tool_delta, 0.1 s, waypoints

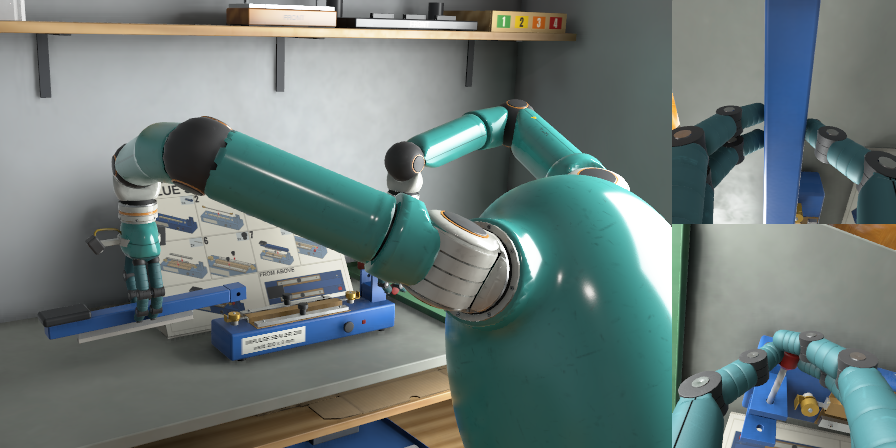R 129 472 1429, 0 100 0, -61 0 -79, 0, tips 0 -9 145, 12 0 143, -12 17 147. L -303 452 1216, 0 100 1, -54 -1 84, 25, tips 0 22 145, 12 -20 146, -12 -20 146. Base. Camera 578, 1 24 97, 100 -2 0

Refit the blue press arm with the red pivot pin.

R505503499501500498499t500512494i500498499m500484494 L420507488500500500485t500486495i500510496m500512496 B499500500
